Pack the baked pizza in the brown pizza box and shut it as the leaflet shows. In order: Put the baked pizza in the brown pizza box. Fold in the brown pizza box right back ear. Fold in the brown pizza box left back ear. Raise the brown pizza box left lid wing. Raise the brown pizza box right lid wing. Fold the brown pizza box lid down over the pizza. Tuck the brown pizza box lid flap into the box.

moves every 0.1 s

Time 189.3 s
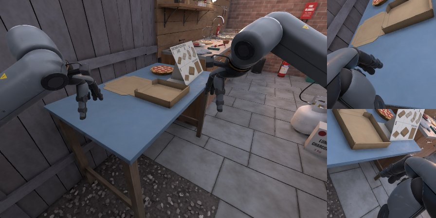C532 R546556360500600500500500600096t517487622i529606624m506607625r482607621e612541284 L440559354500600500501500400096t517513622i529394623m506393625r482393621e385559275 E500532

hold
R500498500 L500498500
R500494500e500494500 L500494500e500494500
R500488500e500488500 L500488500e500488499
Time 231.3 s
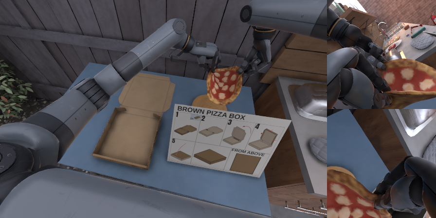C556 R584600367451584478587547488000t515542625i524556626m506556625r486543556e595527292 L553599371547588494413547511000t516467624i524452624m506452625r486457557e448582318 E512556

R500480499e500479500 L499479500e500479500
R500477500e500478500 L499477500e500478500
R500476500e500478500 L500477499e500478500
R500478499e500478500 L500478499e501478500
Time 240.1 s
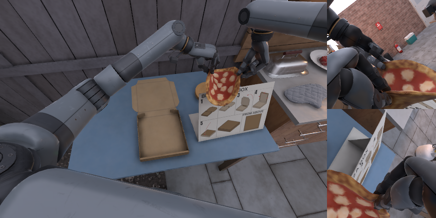C556 R584601367452584477587547488000t515543625i524556626m506556625r486543556e596527290 L552601371547588494413547511000t516467624i524452624m506452625r486457557e449581318 E512556

B500500530
B500500520
R502500499 L501500499 B500500510
L502500499
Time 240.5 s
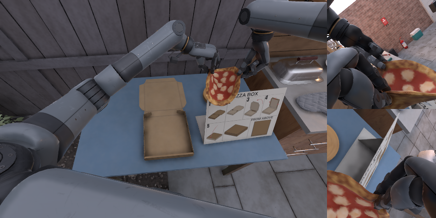C556 R584601367452585478587547488000t515543625i524556626m506556625r486543556e596527292 L553601371547588494413547511000t516467624i524452624m506452625r486457557e448581317 E512556

hold
hold
hold
hold
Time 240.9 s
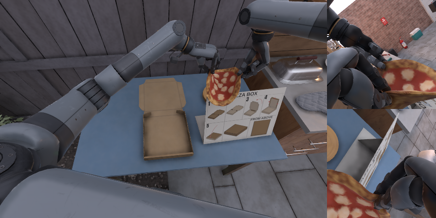C556 R584601367451584478587547488000t515543625i524556626m506556625r486543556e595527292 L553601371546588494412547511000t516467624i524452624m506452625r486457557e447581317 E512556

hold
hold
hold
hold
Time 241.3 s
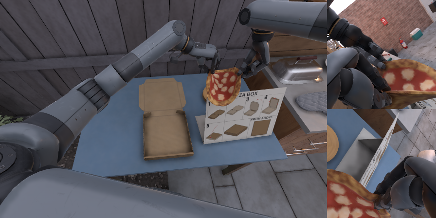C556 R584601367451584478587547488000t515543625i524556626m506556625r486543556e595527292 L553601371547588494412547511000t516467624i524452624m506452625r486457557e448581317 E512556

R483498492 L483498491
R465495485 L465496483
R457493482500499499500 L456495479500499500500
R457493482500498499500 L455494478500498499500
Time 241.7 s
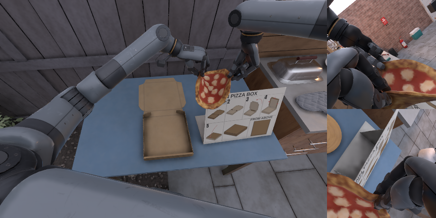C556 R570600361452585477588547489000t515543625i524556626m506556625r486543556e596523290 L539599364547588495412547510000t516467624i524452624m506452625r486457557e435585313 E512556

R459494483500497500500e495488499 L457495479499497499500
R462496484500496501500 L460496480499497500500
R462496485499496501500 L461497480499498501500
R461496484499497500500 L460496480499498501500
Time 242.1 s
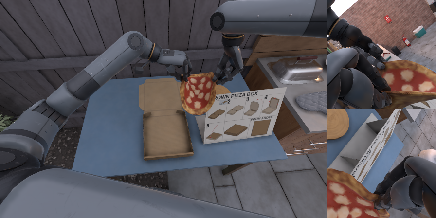C556 R552597354453585475588547494000t515543625i524556626m506556625r486543556e593519290 L520597355547588497412547506000t516467624i524452624m506452625r486457557e416588303 E512556

R460495484500497500500 L459495480499497500500
R459495483500497500500 L458495479500497500500
R459494483500497500500e486492505 L458496479500497500500e466493469
R460495484500497500500e484492505 L459496480499498500500e468491467
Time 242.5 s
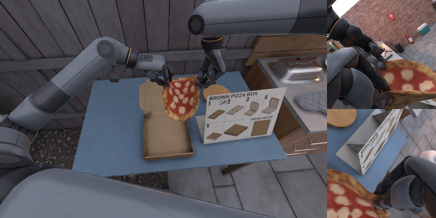C556 R536596348455585473589546498000t515543625i524556626m506556625r486543556e589516292 L505596348547588500412547502000t516467624i524452624m506452625r486457557e401586290 E512556

R461496484500497501500e483494506 L459495480499498500500
R464496485500497501500 L462496482499497500500
R478497490 L477498489
R493498497500499500500
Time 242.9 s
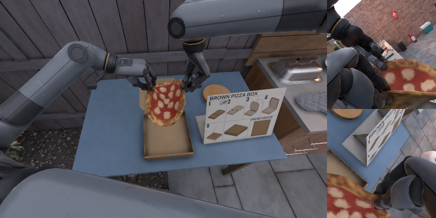C556 R522594342455585472588547501000t515543625i524556626m506556625r486543556e583514294 L490594341547588501412547498000t516467624i524452624m506452625r486457557e391584277 E512556

L501500500
hold
hold
hold
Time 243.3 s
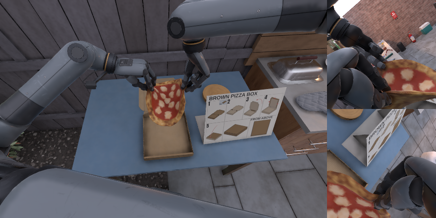C556 R521594342455585471588547502000t515543625i524556626m506556625r486543556e582514294 L490594341547588501412547498000t516467624i524452624m506452625r486457557e390583276 E512556

hold
hold
R500499499
hold
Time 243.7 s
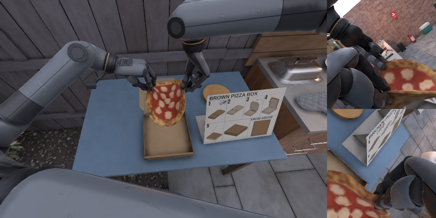C556 R521594342456585471588547502000t515543625i524556626m506556625r486543556e582514294 L490594341547588501412547498000t516467624i524452624m506452625r486457557e391583277 E512556

hold
hold
R500500500 L499500499
R500503500e499504500 L499503499e500503500
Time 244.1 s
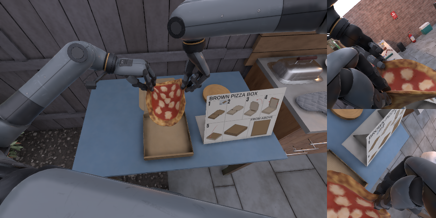C556 R522594342456585471588547502000t515543625i524556626m506556625r486543556e582514294 L490594341547588501412547498000t516467624i524452624m506452625r486457557e391583277 E512556

R500508499e499509500 L500508499e500508500
R500512500e500513500 L501512500e500513500
R500516500e500517500 L500516501e500516500
R500520500e500520500 L500520500e500519500
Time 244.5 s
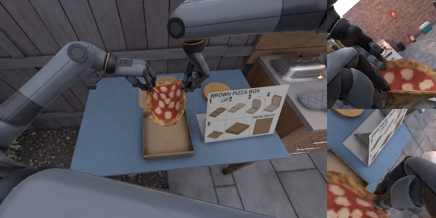C556 R521594342456585471588547502000t515543625i524556626m506556625r486543556e582513294 L490595341547588501412547498000t516467624i524452624m506452625r486457557e391582277 E512556

R500524500e499522501 L500524499e500522499
R500525500e499523501 L500525500e501523499
R500523499e500522501 L500523500e501522500
R501521499e500521500 L500521499e500520500
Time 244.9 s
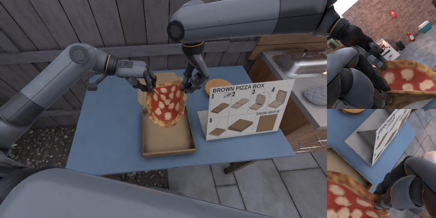C556 R521596342456585471588547502000t515543625i524556626m506556625r486543556e582513295 L490596341547588500412547498000t516467624i524452624m506452625r486457557e391583276 E512556

R501520500e500520500 L500520499e500520500
R500520500e500520500 L500519500e500520500
R500518500e500520500 L500518500e500519501
R500519499e500520500 L500520500e500520500
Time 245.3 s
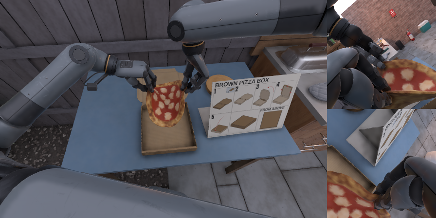C556 R521596342456585471588547502000t515543625i524556626m506556625r486543556e582513295 L490596341547588501412547498000t516467624i524452624m506452625r486457557e391583276 E512556

R500519499e500520500 L500519499e500520500
R500520500e500520500 L500520499e500520500
R501520500e500520500 L500520500e500520500
R500519500e500520500 L500519500e500520501
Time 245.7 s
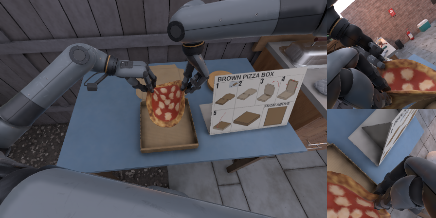C556 R521596342456585471588547502000t515543625i524556626m506556625r486543556e582513295 L490596341547588501412547498000t516467624i524452624m506452625r486457557e391583276 E512556

R500519500e500521500 L500519500e500520500
R500519500e500520500 L500519500e500520500
R500520499e500519500 L500520500e500520500
R500519499e500519500 L500519499e500519500
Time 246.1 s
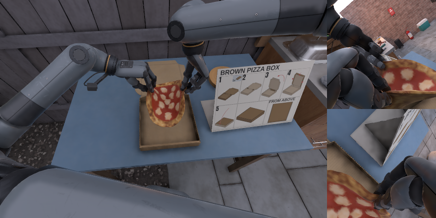C556 R521596342456585471588547502000t515543625i524556626m506556625r486543556e582513295 L490596341547588501412547498000t516467624i524452624m506452625r486457557e391583276 E512556

R500519500e500519500 L500519499e500519500
R501519500e500519500 L500519500e500519500
R500519500e500519500 L500519500e500519500
R500518500e500519500 L500518500e500519500
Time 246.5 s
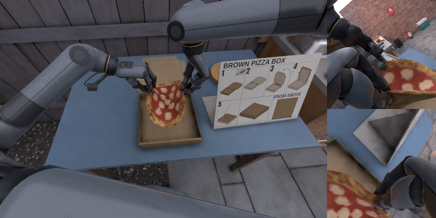C556 R521596342456585471588547502000t515543625i524556626m506556625r486543556e582514295 L490596341547588501412547498000t516467624i524452624m506452625r486457557e391583276 E512556

R500517499e500519500 L500517499e500518501
R500518499e500519500 L500518499e500519501
R500519500e500520500 L500519500e500520501
R500519500e500520500 L500519500e500520501
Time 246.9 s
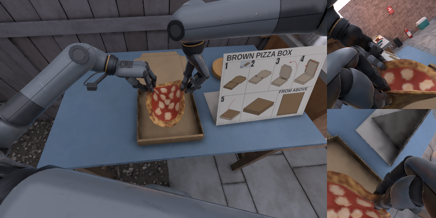C556 R521596342456585471588547502000t515543625i524556626m506556625r486543556e582513295 L490596341547588501412547498000t516467624i524452624m506452625r486457557e391583276 E512556

R501518500e500519499 L500518500e500519501
R501514500e500517499 L500514500e499518502
R500509499e500513499 L500509499e500513501
R500505499 L500505499
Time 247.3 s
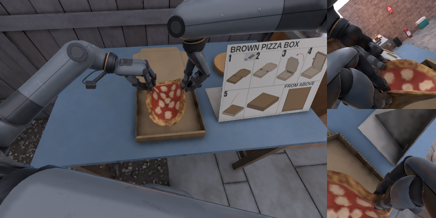C556 R521594342456585471588547502000t515543625i524556626m506556625r486543556e582513294 L490594340547588501412547498000t516467624i524452624m506452625r486457557e391583277 E512556

R500502500
hold
hold
hold
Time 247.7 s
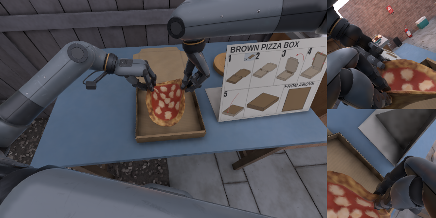C556 R521594342456585471588547502000t515543625i524556626m506556625r486543556e582514294 L490594341547588501412547498000t516467624i524452624m506452625r486457557e391584276 E512556

hold
hold
R499514499500500499500 L501513500500500501500
R498527498500499498500 L503527500500499502500
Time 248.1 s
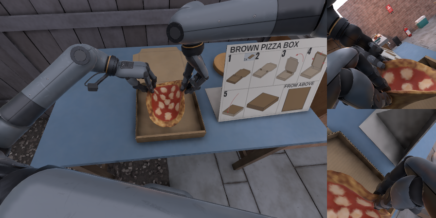C556 R521599342456585471589546502000t515543625i524556626m506556625r486543556e582515295 L490598341546589501411546498000t516467624i524452624m506452625r486457557e391584277 E512556

R499531499500500498500 L503531500500500502500
R499529499500500498500 L502529499500501503500
R500525499500500497500 L500525499500500503500
R501521498500501497500 L500521499500500503500
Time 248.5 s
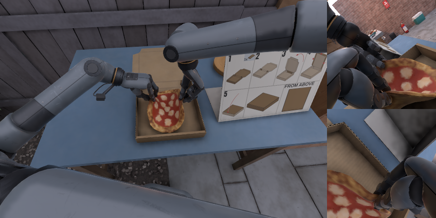C556 R521611341460587471591542501000t515543625i524556626m506556625r486543556e579521298 L490611341543590500410543498000t516467624i524452624m506452625r486457557e392587275 E512556

R502518499501501497500e493506504 L499519499501500503500
R502518500500500497500e491505504 L498517499501500503500
R502516500500500496500 L498516500500500504500
R502515499500500496500 L498515500500500505500
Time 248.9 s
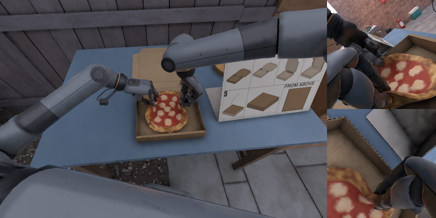C556 R522617341464589471592538501000t515543625i524556626m506556625r486543556e575524300 L490617341539592501408539499000t516467624i524452624m506452625r486457557e393588275 E512556

R502513500501500495500 L497513500500500505500
R503512500501500494500 L497512499500500505500
R503511500500500494500 L498511499500500506500
R502510500500500495500 L498510500500500506500
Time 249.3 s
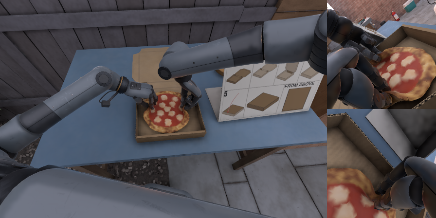C556 R523623342472592471596529501000t515543625i524556626m506556625r486543556e572526302 L488624340530595501405530499000t516467624i524452624m506452625r486457557e393587276 E512556

R501506500500500497500 L499506500500500504500
R501502500
L500500500
hold
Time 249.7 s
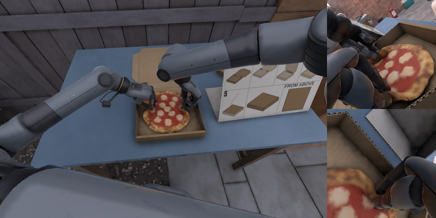C556 R524624342474592471596528501000t515543625i524556626m506556625r486543556e570527302 L488625340528596500404528499000t516467624i524452624m506452625r486457557e393586277 E512556

hold
hold
R500501500
L501501500
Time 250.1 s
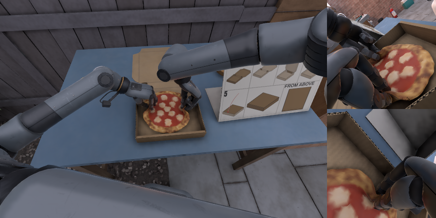C556 R524625342474592471596528501000t515543625i524556626m506556625r486543556e570527302 L488625341528596501404528499000t516467624i524452624m506452625r486457557e393586277 E512556

R500501500
hold
hold
hold
